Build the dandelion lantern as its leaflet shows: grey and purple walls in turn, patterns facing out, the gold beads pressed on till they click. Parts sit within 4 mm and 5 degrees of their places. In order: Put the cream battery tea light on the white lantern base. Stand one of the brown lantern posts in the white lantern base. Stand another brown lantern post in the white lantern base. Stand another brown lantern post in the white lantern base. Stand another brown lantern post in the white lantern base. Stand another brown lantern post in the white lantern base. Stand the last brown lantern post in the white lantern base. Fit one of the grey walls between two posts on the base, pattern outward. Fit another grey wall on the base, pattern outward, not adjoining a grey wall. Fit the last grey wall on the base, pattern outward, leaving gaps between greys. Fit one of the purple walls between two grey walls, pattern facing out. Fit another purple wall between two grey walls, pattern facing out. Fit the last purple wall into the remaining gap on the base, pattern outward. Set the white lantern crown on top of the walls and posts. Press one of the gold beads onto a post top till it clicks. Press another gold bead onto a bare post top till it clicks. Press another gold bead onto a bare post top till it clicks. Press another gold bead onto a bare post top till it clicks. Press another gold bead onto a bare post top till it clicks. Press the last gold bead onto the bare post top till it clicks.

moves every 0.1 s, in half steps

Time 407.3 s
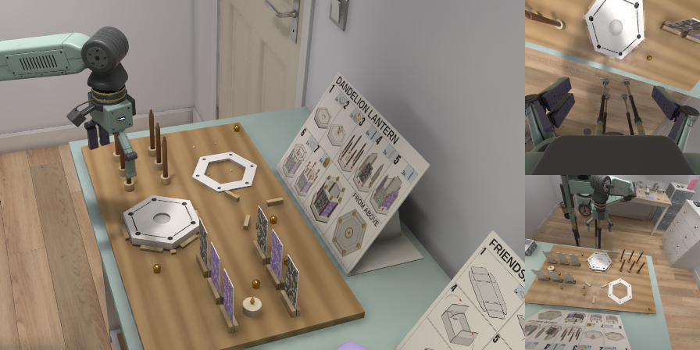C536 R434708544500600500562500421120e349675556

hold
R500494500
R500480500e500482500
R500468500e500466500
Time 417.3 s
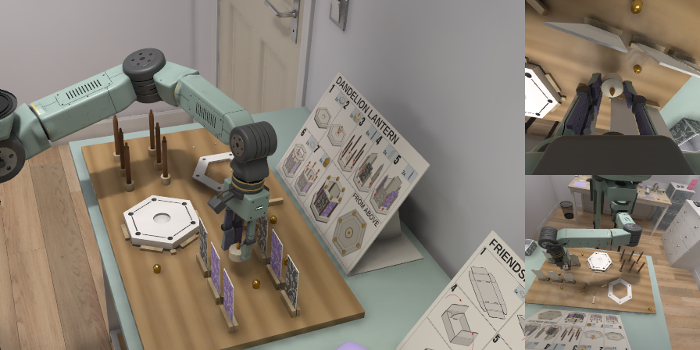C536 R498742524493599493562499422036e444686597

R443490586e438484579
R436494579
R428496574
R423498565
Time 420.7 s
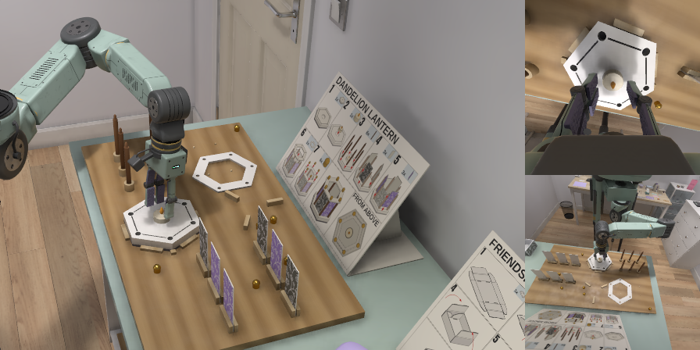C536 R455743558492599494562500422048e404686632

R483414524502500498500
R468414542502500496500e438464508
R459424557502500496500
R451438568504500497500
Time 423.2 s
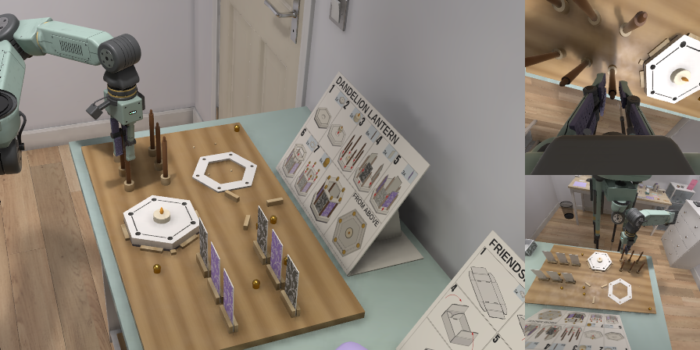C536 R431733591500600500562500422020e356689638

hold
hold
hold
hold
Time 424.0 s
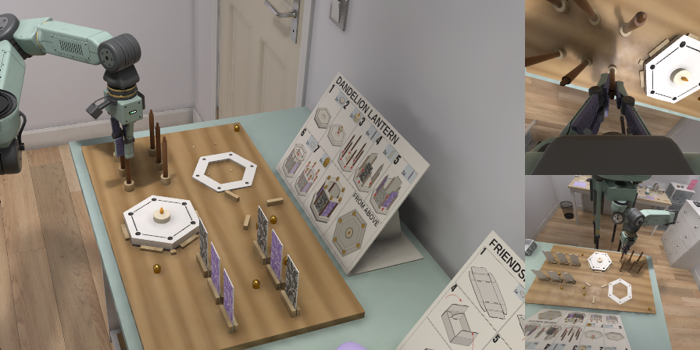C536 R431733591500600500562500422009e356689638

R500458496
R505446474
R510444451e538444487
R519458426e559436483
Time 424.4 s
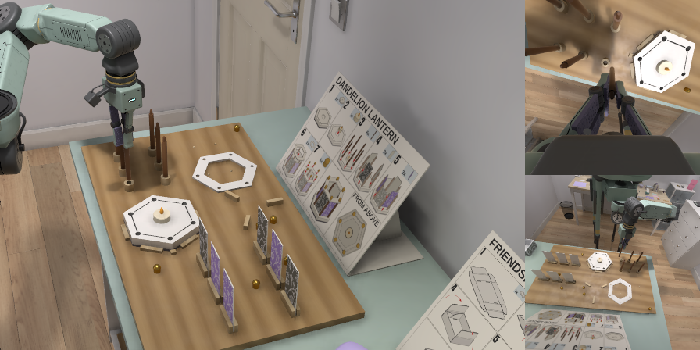C536 R433721583500600500562500422009e361681637

R528474407e579438480
R537486400e596448476
R544492403e614474478
R554498406e634500477
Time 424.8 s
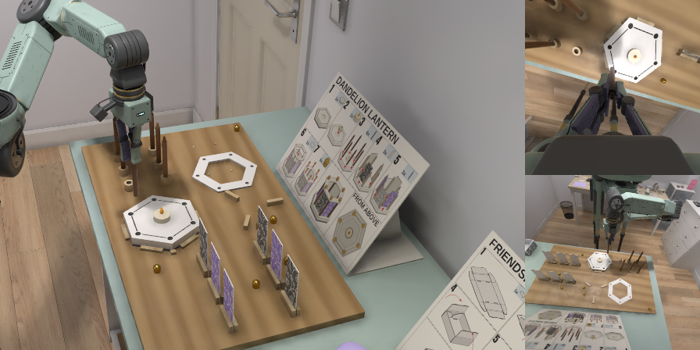C536 R442717562500600500562500422009e382670632

R561502413e633506468
R569506418e626512459
R572512422e619518454
R566522438e592516457
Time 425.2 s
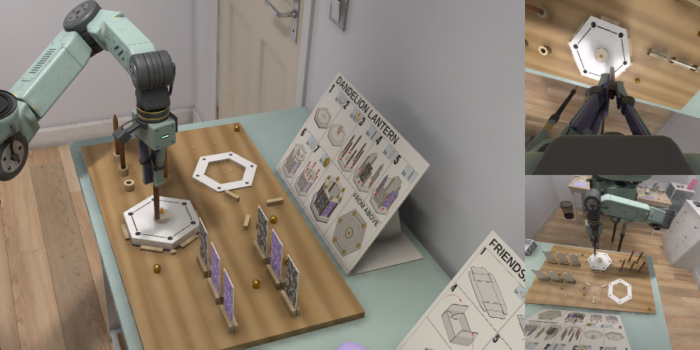C536 R454719546500600500562500422009e410672623

R554530456
R531532478
R511528493
R502518502
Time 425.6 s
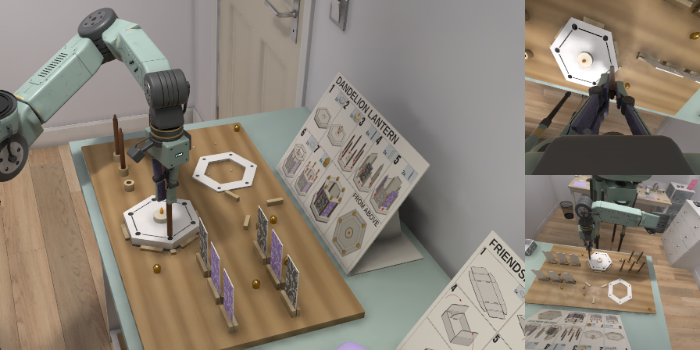C536 R462725540500600500562500422009e418674619

R500506502
hold
hold
R500508500
R500516500
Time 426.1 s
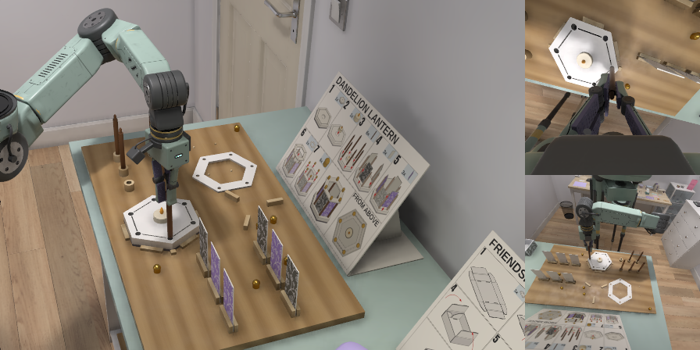C536 R462726540500600500562500422009e418675619

R500522500
R500522500
R500518500
R500514500
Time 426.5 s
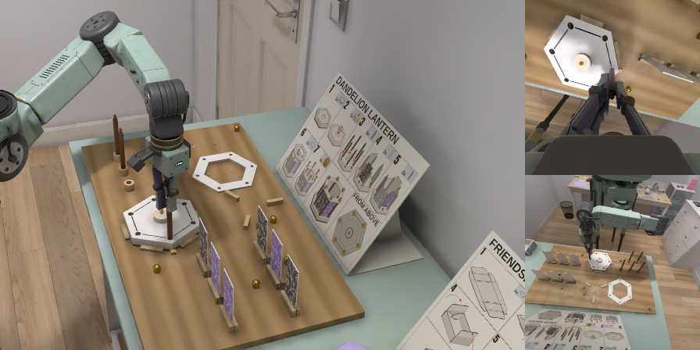C536 R461731540500600500562500422009e419677620

R500508500
hold
hold
R500502500500500500521
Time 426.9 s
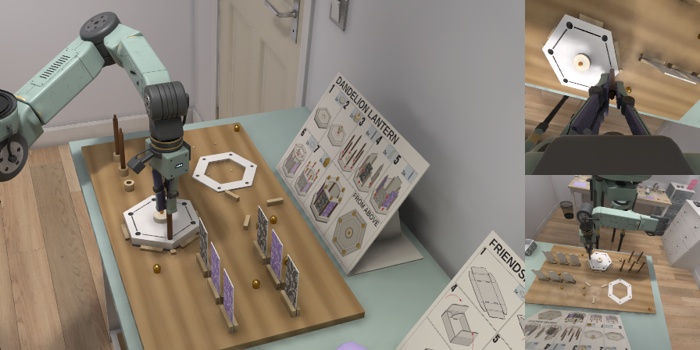C536 R461732540500600500562500422009e419677620

hold
hold
hold
hold
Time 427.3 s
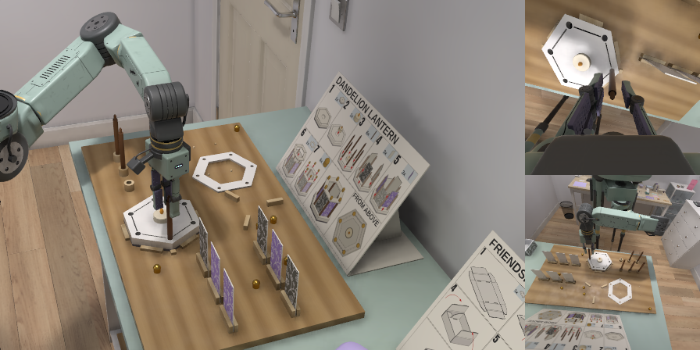C536 R461732540500600500562500422030e419677620

hold
R502484500
R500456500
R498438516
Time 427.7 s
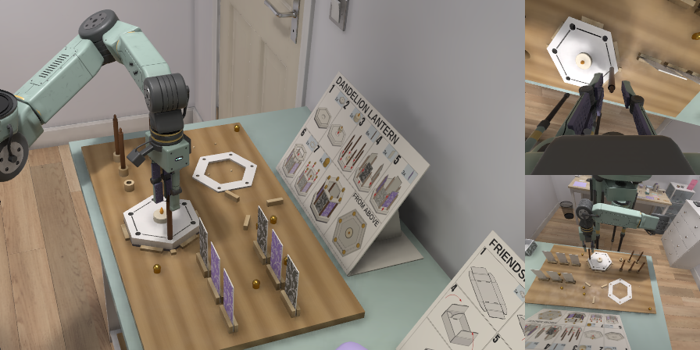C536 R461725540500600500562499422030e418676619

R493442541
R489458569
R485478591
R483494601
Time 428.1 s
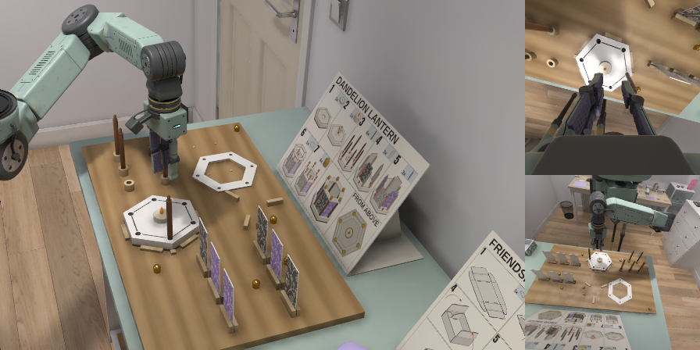C536 R459718554501600499562499422030e408676626

R483500607
R482500609e421522536
R485502605e410496525
R485504605e415498520
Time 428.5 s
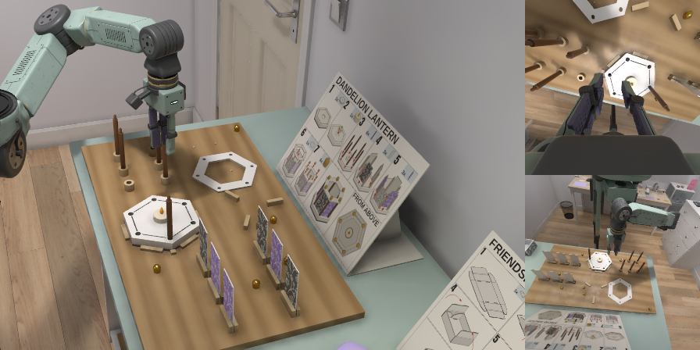C536 R455718580500600499562499422030e389680635

R483506603e420498512
R484510593e429492505
R488512567e449498504
R493510541502500500500
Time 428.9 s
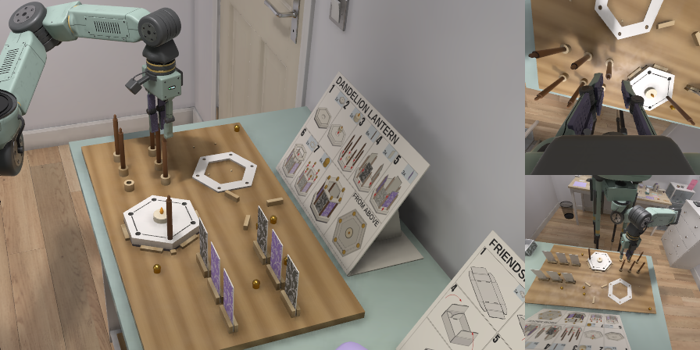C536 R452720598500600499562499422030e374681637

R500506518
hold
hold
hold
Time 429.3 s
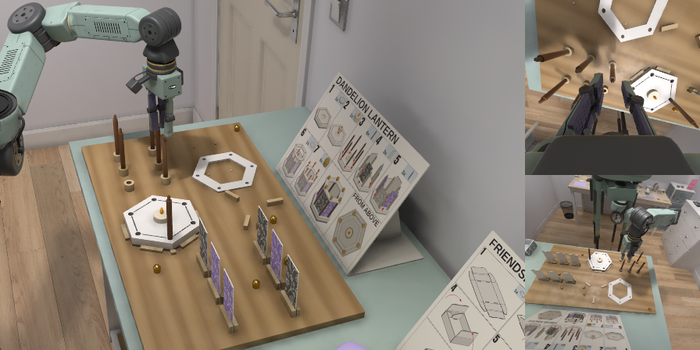C536 R452721599500600500562500422030e373681637

hold
hold
hold
R500500498
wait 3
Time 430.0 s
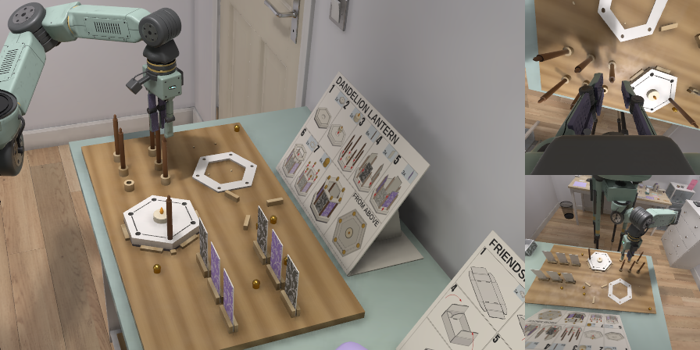C536 R452721599500600500562500422030e373681637

R500522500500500500492
R500542502
R500550502
R500546500
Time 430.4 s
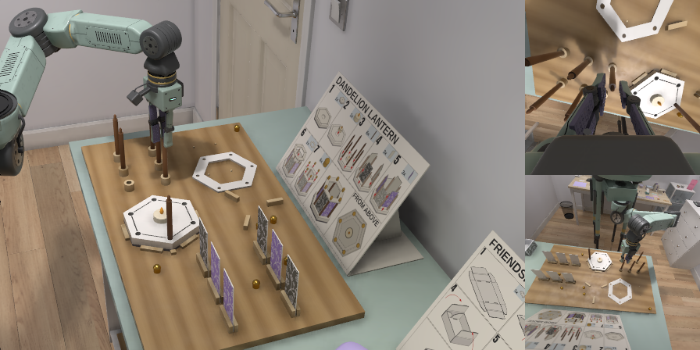C536 R452728599500600500562500422022e373685638

R500532500
R500520500
R500508500
hold
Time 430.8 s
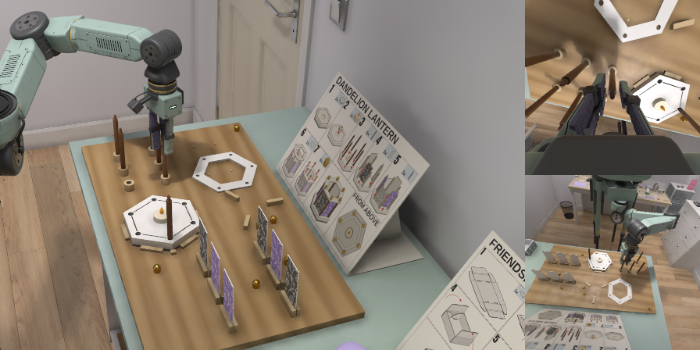C536 R452733599500600500562500422022e373687639

R500500500
hold
R500500500500500500485
hold
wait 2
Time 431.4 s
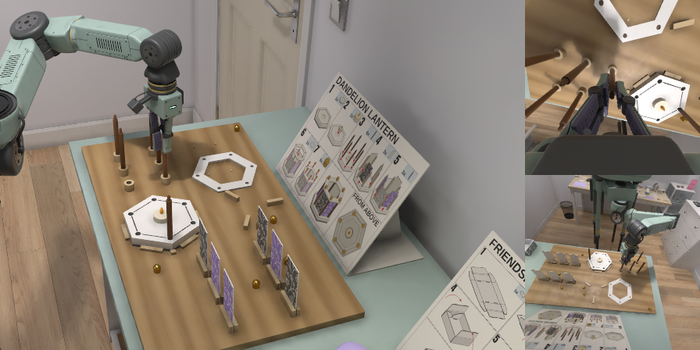C536 R452733599500600500562500422010e373687639

hold
hold
R500500500500500500497
R500500500500500500497
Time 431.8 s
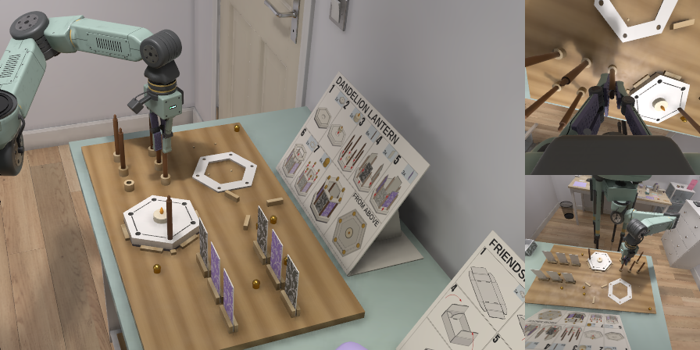C536 R452733599500600500562500422009e373687639

R500496500
R500480500
R500460496
R497446479
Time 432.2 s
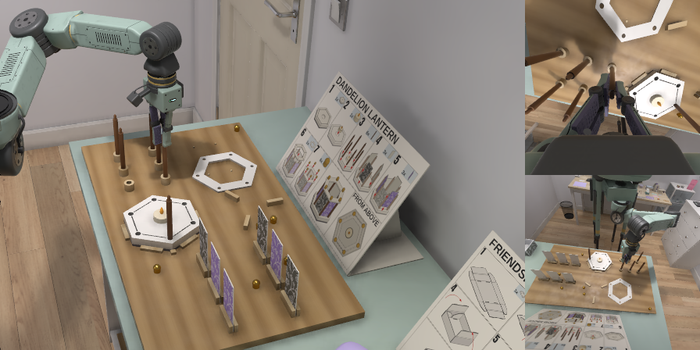C536 R452728599500600500562500422009e373685638

R493444457
R491456430
R485472409
R484484399
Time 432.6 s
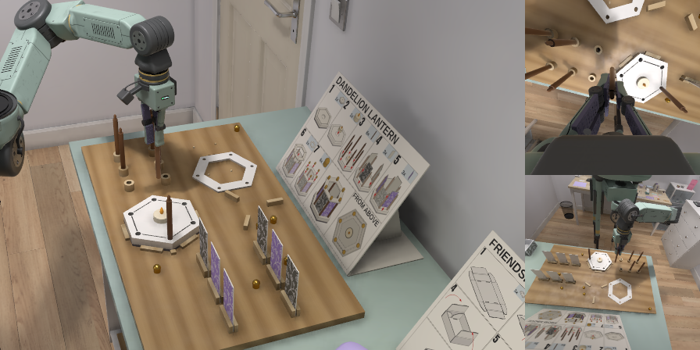C536 R450719584500600500562500422009e378677635

R485492397e541460477
R485498395e549464476
R485500395e571490481
R485506397e579500480
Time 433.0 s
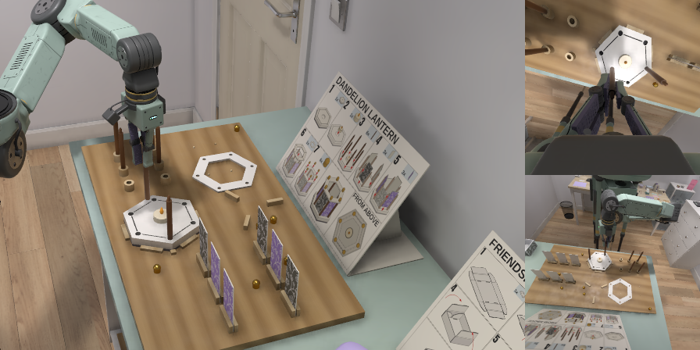C536 R446718559500600501562500422009e390671630

R486514402e588510475
R488520420e576512475
R492528438e563518482
R496530469e541528493
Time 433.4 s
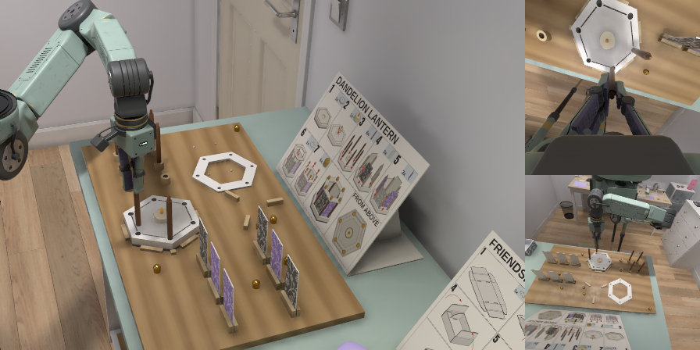C536 R444723543500600501562500422009e406672625

R497528490e524534503
R500514500e509522505
hold
hold
hold
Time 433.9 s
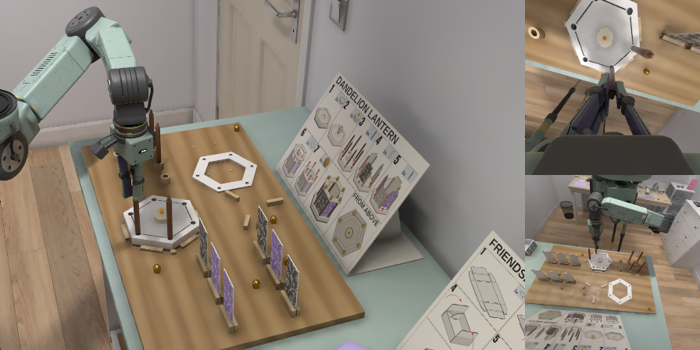C536 R444726543500600500562500422009e410677625

R500504502
R500508502
R500510502
R500510500
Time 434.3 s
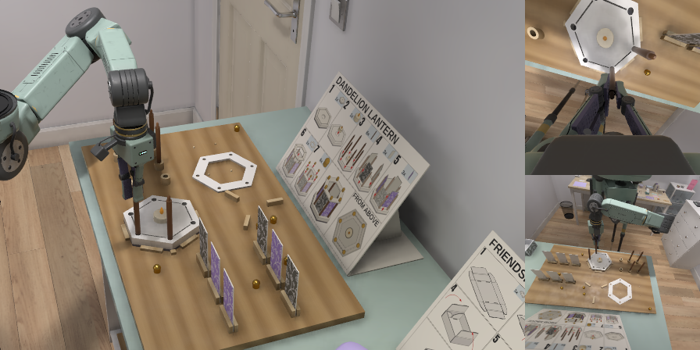C536 R444727543500600500562500422009e410678626

R500516500
R500520500
R502518500
R500514500
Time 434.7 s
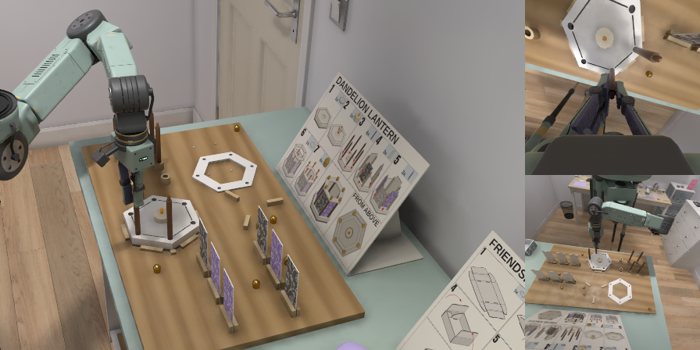C536 R444730543500600500562500422009e410679626

R500508500
R500502500
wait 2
R500502500500500500521
hold
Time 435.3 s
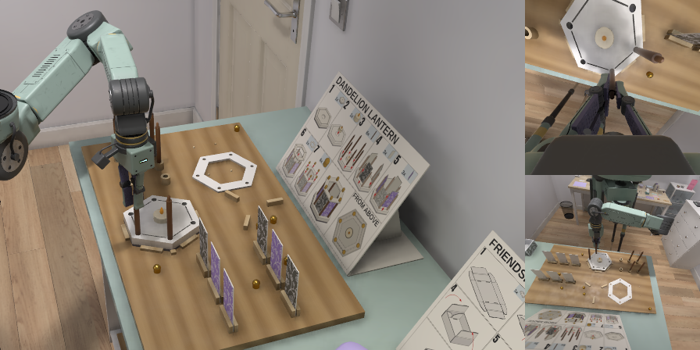C536 R444731543500600500562500422009e410680626

hold
hold
hold
hold
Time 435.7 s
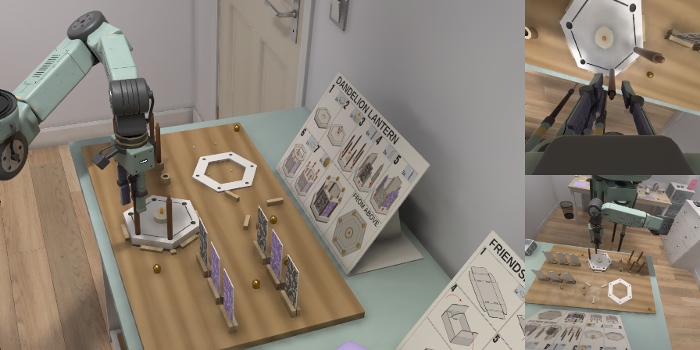C536 R444732543500600500562500422030e410680626

R500486500
R500458500
R497436512
R492430529
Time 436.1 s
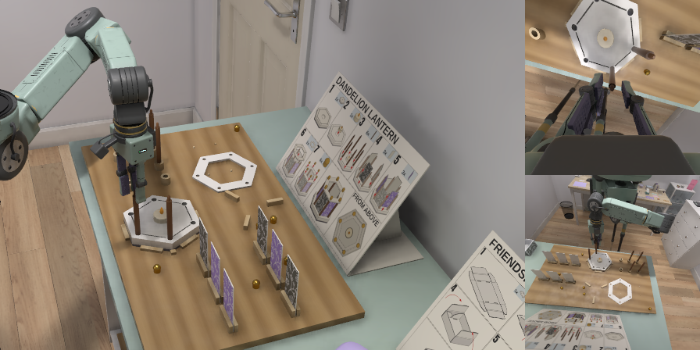C536 R444726543500600500562500422030e409677626

R485442555
R478464580
R472484595e402520542
R469494601e383508534
